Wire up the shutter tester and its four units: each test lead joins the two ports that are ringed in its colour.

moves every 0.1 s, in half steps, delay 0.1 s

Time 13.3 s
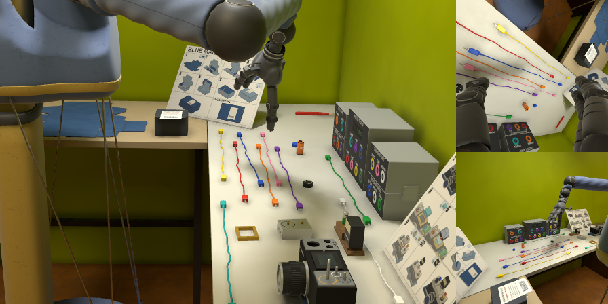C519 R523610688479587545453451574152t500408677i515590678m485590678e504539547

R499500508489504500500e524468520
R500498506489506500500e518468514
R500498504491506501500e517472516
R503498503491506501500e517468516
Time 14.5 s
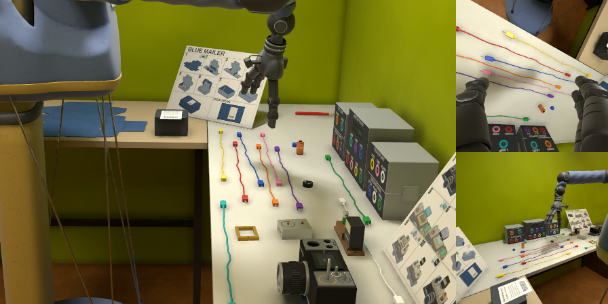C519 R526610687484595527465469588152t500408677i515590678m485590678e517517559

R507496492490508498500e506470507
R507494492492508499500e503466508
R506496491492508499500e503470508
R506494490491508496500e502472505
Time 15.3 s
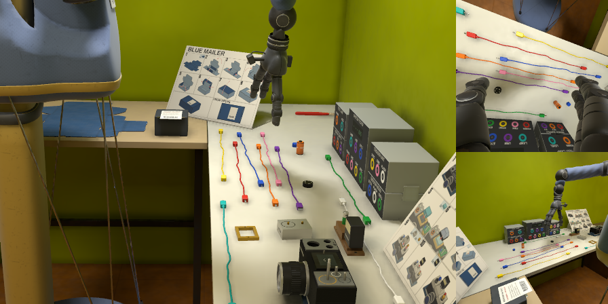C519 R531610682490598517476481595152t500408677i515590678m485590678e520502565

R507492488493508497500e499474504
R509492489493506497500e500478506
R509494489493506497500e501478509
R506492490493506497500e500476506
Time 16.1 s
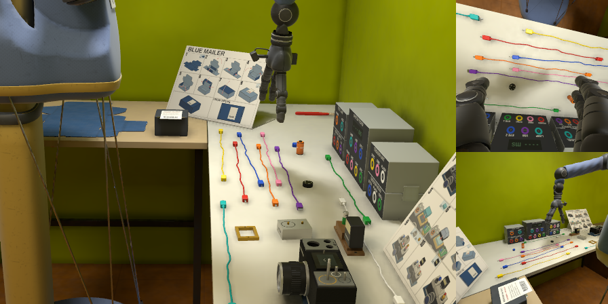C519 R536608676494600508485491599152t500408677i515590678m485590678e520490569

R506492490495506496500e497484503
R506492491494506498500e499484504
R504492491494504498500e497486501
R503494493496504499500e496488499
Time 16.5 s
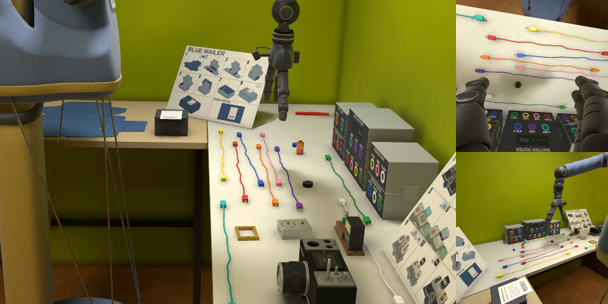C519 R538607673497600505489495599152t500408677i515590678m485590678e520486570

R503492493497504497500e496488500
R503492493497504497500e497488503
R502494494496504499500e498492499
R502494494e497494501
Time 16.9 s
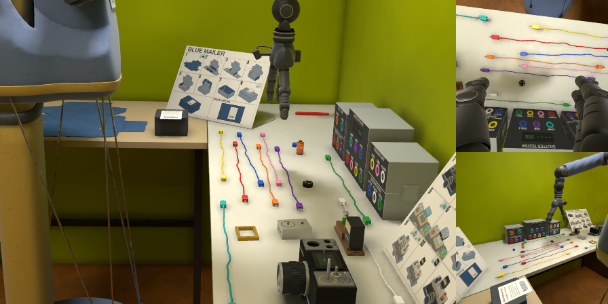C519 R539606671498600503492497600152t500408677i515590678m485590678e519482570

R502494494498502499500e496494499
R501494496499504497500e496496499
R499496497
R499496497498500499500
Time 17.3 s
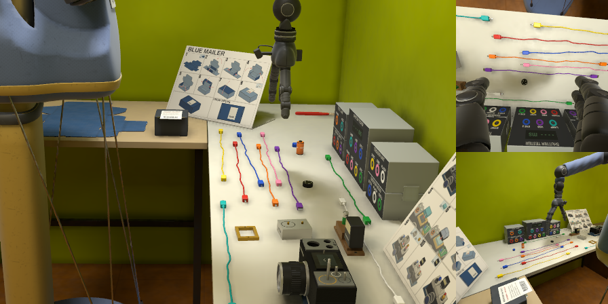C519 R540605670500600501495499600152t500408677i515590678m485590678e519480571

R499496497498500499500
R499496502498502499500
hold
hold
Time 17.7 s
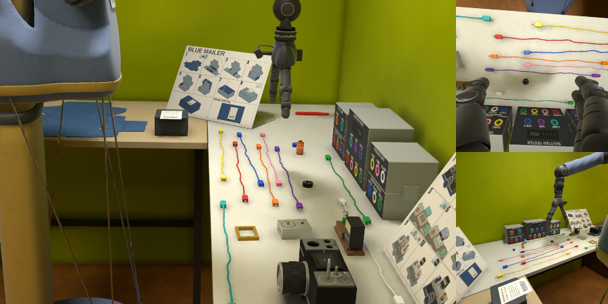C519 R540605669500600500496500600152t500408677i515590678m485590678e519480571

hold
hold
R496496500
R495494502
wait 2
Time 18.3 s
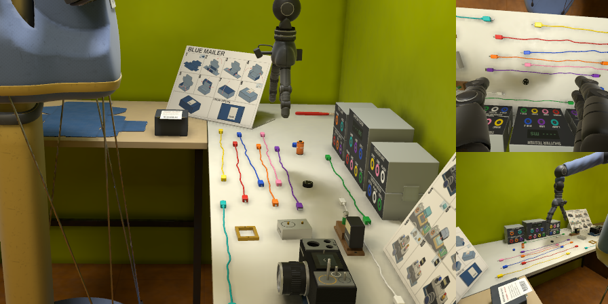C519 R540605669500600500496500600152t500408677i515590678m485590678e519479571

hold
R500500504t500508500i500492500m500492500
R503502508t500512500i500488500m500488500
R505504509t500511500i500489500m500489500
R505504509t500509499i500490499m500490499
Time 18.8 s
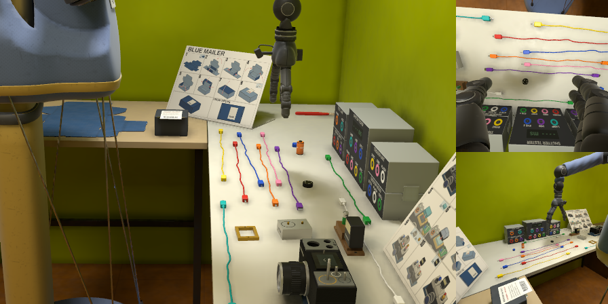C519 R541605670500600500496500600149t500413677i515585679m485585679e519480572

R505504509t500507500i500489500m500489500
R505504509t500506500i500489500m500489500
R507504509498500499500t500506500i500489500m500489500
R513506512t500507500i500489500m500489500e509500514
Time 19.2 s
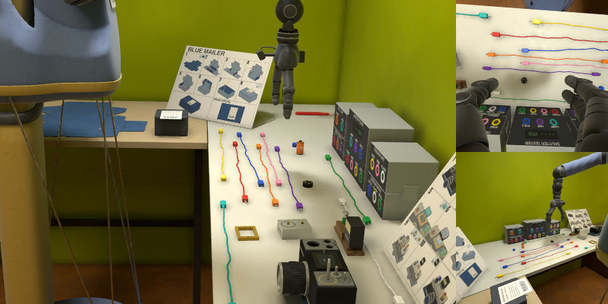C519 R543607671500600500496500600120t500426677i515569678m485569678e521481574

R516510515t500507500i500489500m500489500
R517512517t500508500i500488500m500488500
R517512517t500509500i500488500m500488500
R517512517499500497500t500509499i500488495m500488495
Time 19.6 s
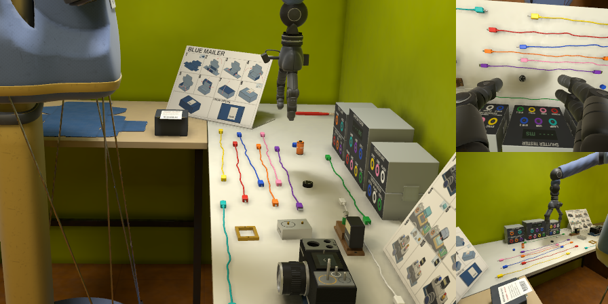C519 R546609674500600499496501600101t500433677i515557678m485557678e524481578

R519512518t500509499i500488489m500488489
R518512520498500499500t500509500i500487483m500487483
R522514522t500510499i500489487m500489487
R523516522t500512491i500490493m500490493
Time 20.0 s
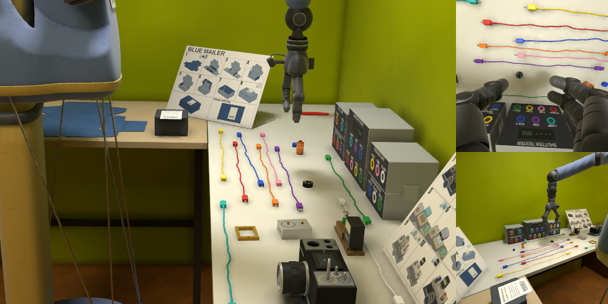C519 R551613678500600498496502600069t500446676i515538667m485538667e527483584

R523518522t500512487i500490498m500490498e516508530
R523518522499500497500t500512484i500494499m500494499e516508530
R523516522t500511490i500495500m500495500
R523516522498500499500t500508495
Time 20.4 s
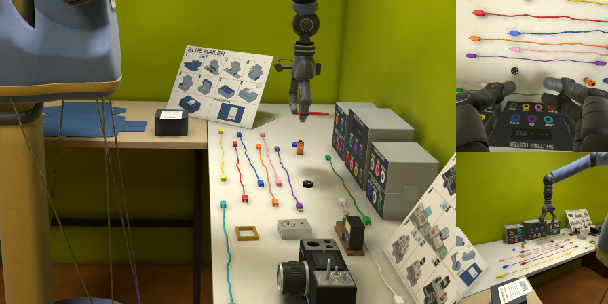C519 R557617683500600497496503600041t500462663i515526660m485526660e531484591

R524516520t500506499i500498500m500498500
R523518522t500505500
R523516522499500497500t500505501
R523516522t500505499i500498499m500498499
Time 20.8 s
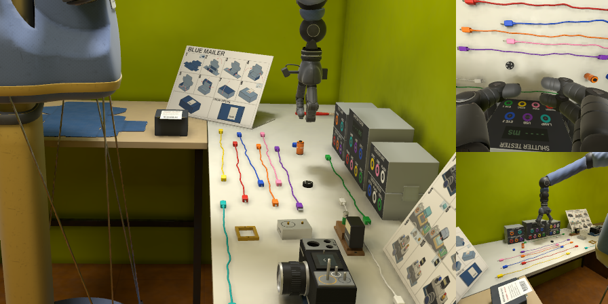C519 R562621686500600496496504600031t500471658i515524660m485524660e535487597

R523516522t500502500i500500499m500500499
R523516522498500499500i500501500m500501500e514512534
R525516523i500501500m500501500e515510538
R525518523
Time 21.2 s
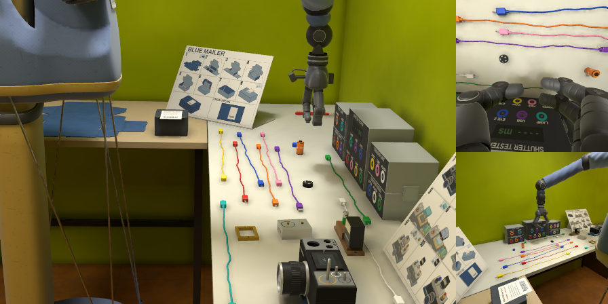C519 R569626692501600495496505600026t500475658i515523660m485523660e538490605

R523518522499500497500
R523516522
R523516522
R522516522498500499500
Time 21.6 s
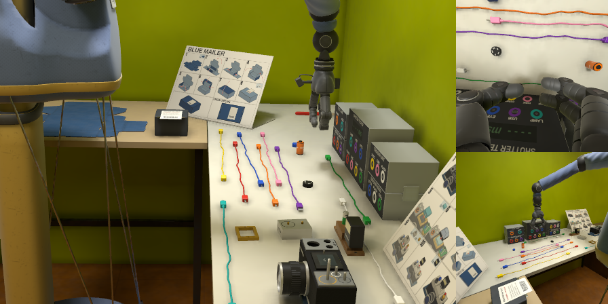C519 R575630696501600494496506600026t500475659i515524660m485524660e540492612

R523516522
R523516522
R520518519
R517518517499500497500e508512533
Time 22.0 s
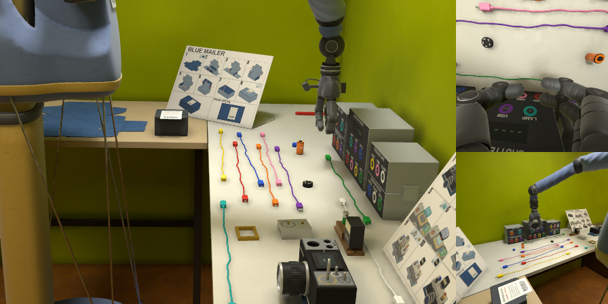C519 R580635701501600493496507600026t500475659i515524660m485524660e543496619

R515516517e508514533
R515514517
R516516515498500499500
R516516515
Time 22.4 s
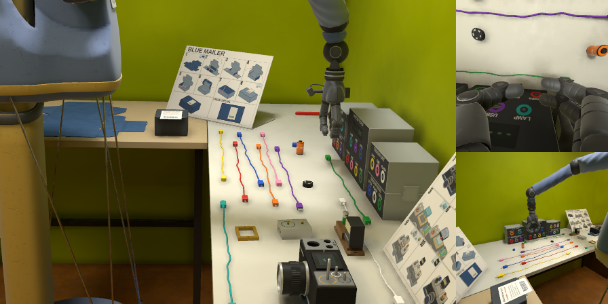C519 R585639704502600493496507600026t500475659i515524660m485524660e544499625

R512514513
R509512510
R506510507
R500510504
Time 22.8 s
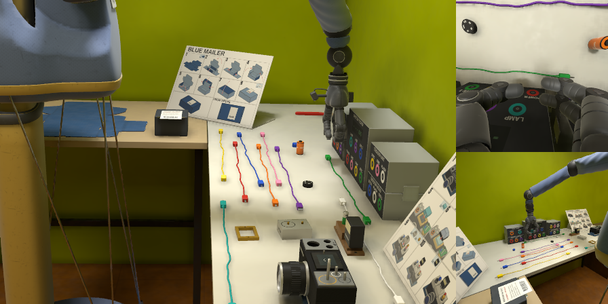C519 R588643707502600492496508600026t500475659i515524660m485524660e545502629

R499508502
R499508502498500499500
R499510502
R499508504
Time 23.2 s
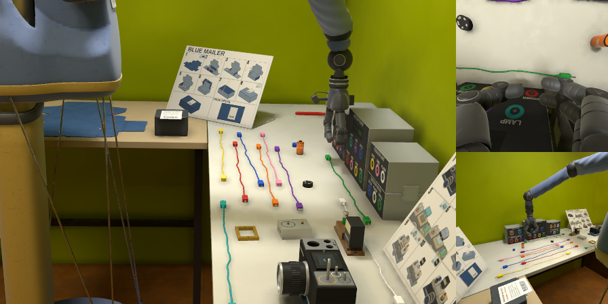C519 R589645707502600491496509600026t500475659i515524660m485524660e546504631

R499502502
R497498501
hold
hold
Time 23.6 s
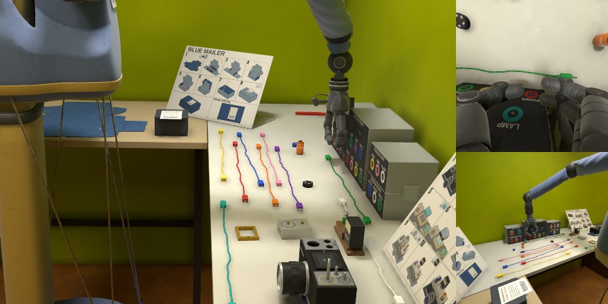C519 R589647708502600491496509599026t500475659i515524660m485524660e546505631

R495516502
R493538501e504528512
R493556501e505540515
R493560501e504546510
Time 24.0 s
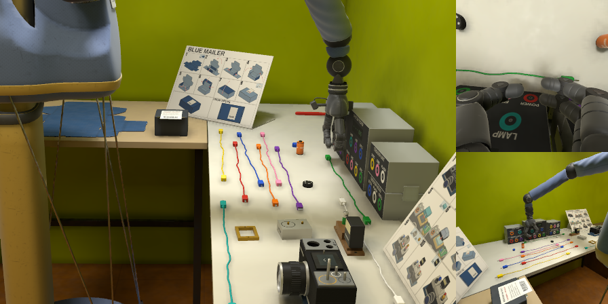C519 R588651708502600491496509599026t500475659i515524660m485524660e546507632

R496550500e503538508
R496534500e502530505
R497514501e501520503
R497502501e501508503
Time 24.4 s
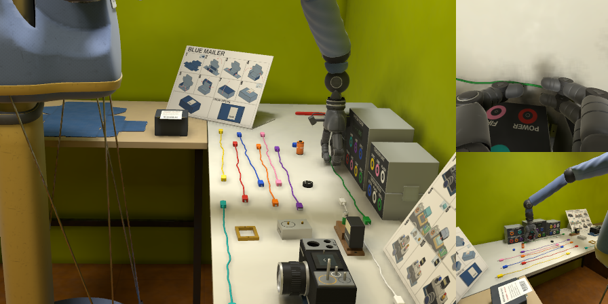C519 R588662708502600491496509599026t500475659i515524660m485524660e547515634

hold
hold
R498500499
R498504499
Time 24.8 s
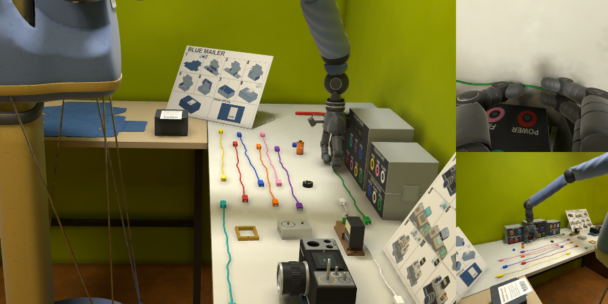C519 R588663708502600491496509600026t500475659i515524660m485524660e547515635

R497502501
hold
hold
hold
